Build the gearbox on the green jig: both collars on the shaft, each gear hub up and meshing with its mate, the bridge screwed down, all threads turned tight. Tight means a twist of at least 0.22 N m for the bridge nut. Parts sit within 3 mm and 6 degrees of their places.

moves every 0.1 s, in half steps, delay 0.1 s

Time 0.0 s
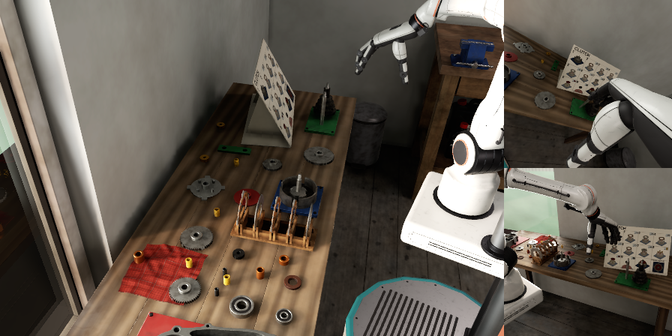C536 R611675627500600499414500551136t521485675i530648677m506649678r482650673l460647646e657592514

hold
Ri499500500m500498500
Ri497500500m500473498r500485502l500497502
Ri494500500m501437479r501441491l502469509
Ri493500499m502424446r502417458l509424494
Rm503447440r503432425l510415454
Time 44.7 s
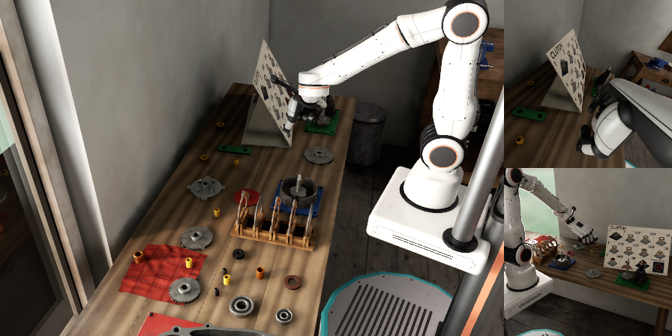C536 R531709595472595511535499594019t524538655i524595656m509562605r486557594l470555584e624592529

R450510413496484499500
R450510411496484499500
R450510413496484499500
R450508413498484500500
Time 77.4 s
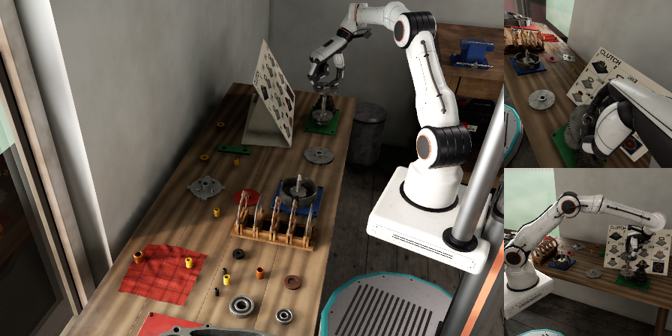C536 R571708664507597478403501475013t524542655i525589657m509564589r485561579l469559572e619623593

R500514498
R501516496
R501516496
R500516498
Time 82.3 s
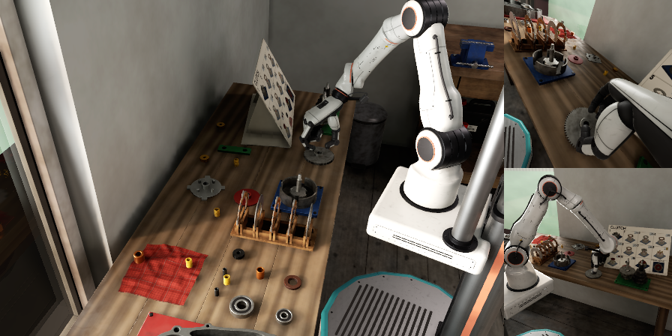C536 R562742610505597478403499476019t524538655i524596657m509562605r486557594l469555584e616605571

hold
hold
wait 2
R500500502
hold
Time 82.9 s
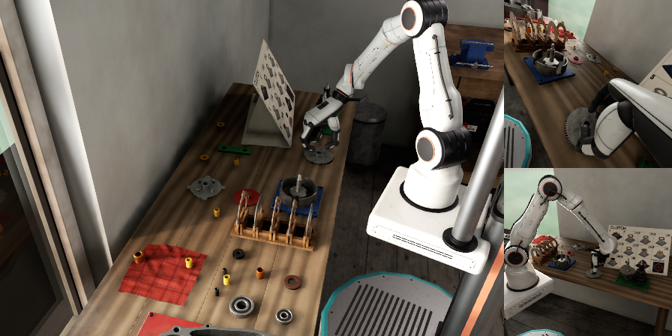C536 R562743609504597478403499476019t524538655i524596657m509562605r486557594l469555584e616606571

hold
hold
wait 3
R502512500
R502526502
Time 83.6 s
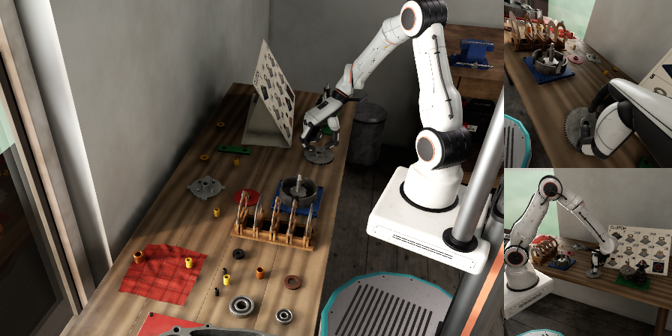C536 R562743610504597478403499476019t524538655i524596657m509562605r486557594l469555584e615606572

R502528502
R502522500
R502512498
R500508498
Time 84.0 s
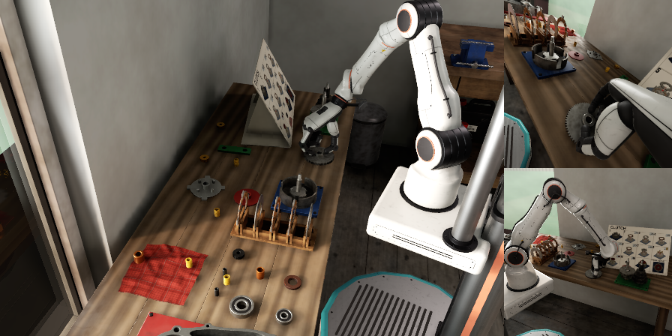C536 R562749610504597478403499476019t524538655i524596657m509562605r486557594l469555584e614608575

R500504498
Ri500499500
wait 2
R502504498500500502500t500505500i501495500
hold
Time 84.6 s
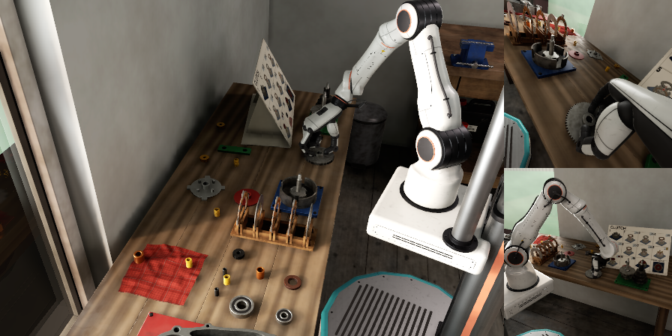C536 R562749610504597478403499476019t525538654i524595657m509562605r486557594l469555584e614609576

R501504496500500500500i501495500
R501504496t499498500i500499499
R503502496t500504498i501493497m500500498r500500498l501500498
R502500498t501512496i502487494m500499495r500500496l501501496
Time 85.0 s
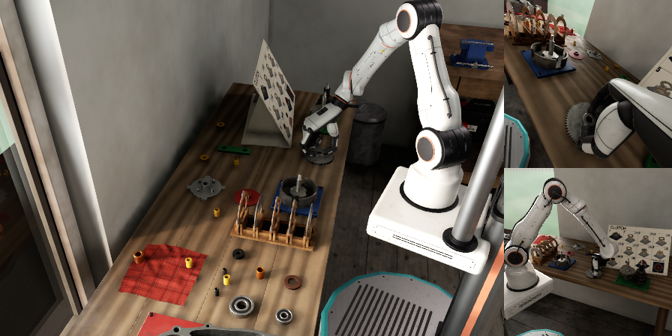C536 R562750610504597478403498476015t525541654i525592656m509562605r486557594l469555584e614609576

R502496498t502517494i503483492r500500496
R502492498m500500495r500500496l501501496
R500490498t502518493i503482492m500500495r500500496l501501497
R500486498t502519492r500500496l501501497
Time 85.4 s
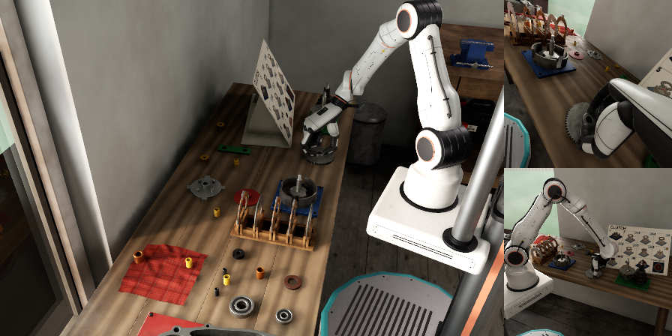C536 R562749610504597478403499476013t524541655i525590656m509562599r486557589l470557579e614609575

R500482498m500500496r500501496l500501497
R500480500t502520491m500500496r500501496l500501497
hold
Rm500501496r499501496l500501497
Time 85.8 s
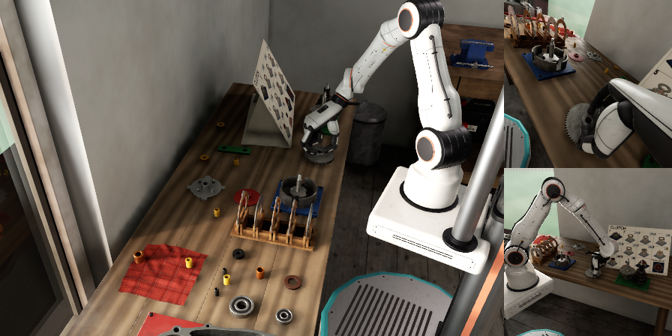C536 R562747610504597478403498476012t525542655i525589657m509562593r486558584l470558575e615608574

R502490498
hold
Rm500501499r500502499
R500496500
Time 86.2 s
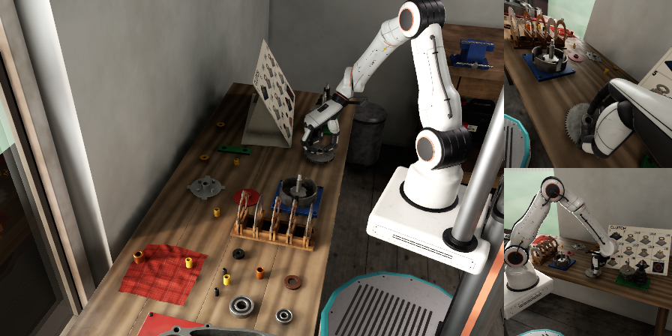C536 R562746610504597478403498476013t525542655i525589657m509563590r486558581l469559573e615607574

hold
R502486500r499502499
R502472502
R504452513500502500500
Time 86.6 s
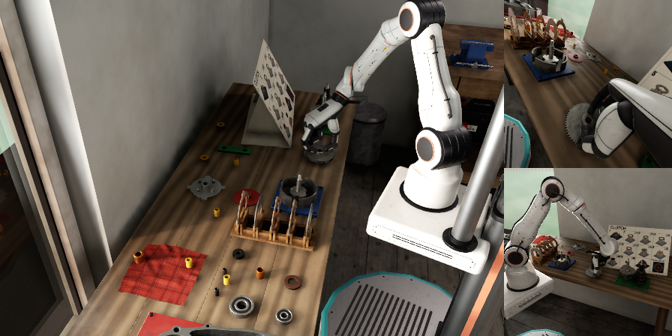C536 R562745610504597478403498476013t525542655i525589657m509564589r486561580l469559573e615607573

R506432523
R507416534500504500500
R507410542
R510410548500502500500
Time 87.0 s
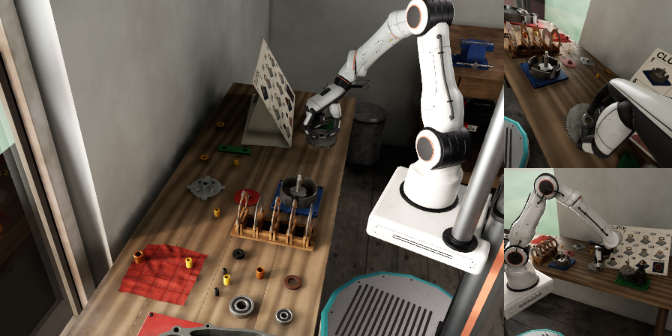C536 R563730617503597478402498478013t525542655i525589657m509564589r485561580l469559573e618603568

R511412555500502500500
R512416561500502500500
R511424567500502498500
R514430575500502498500
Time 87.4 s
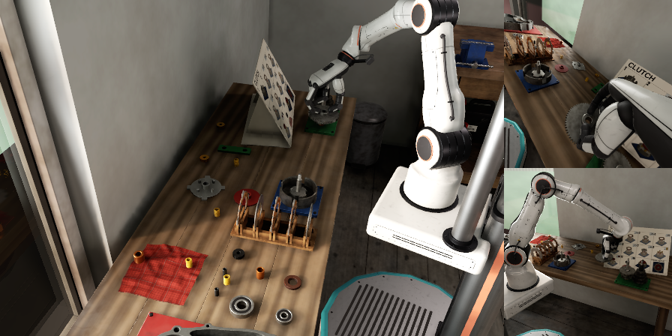C536 R566712630502598478402498480013t525542655i525589657m509564589r485561580l469559573e621602567

R513440577
R514448584
R516458588500502500500
R516476586
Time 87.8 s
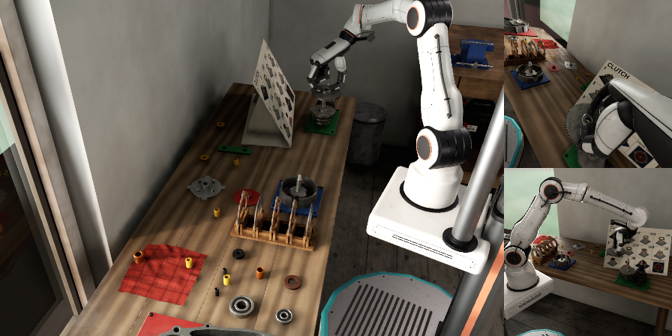C536 R569700648503597478402498480013t525542655i525589657m509564589r485561580l469559573e621607576

R514502575502504500500
R509520554502504500500
R507524532502504500500
R502518512
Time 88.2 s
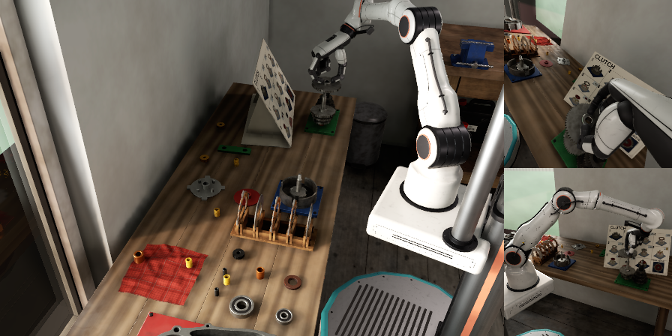C536 R571703663502597477401498483013t524542655i525589657m509564589r485561580l469559573e621618588

R500510502
R500504498502502500500
hold
hold
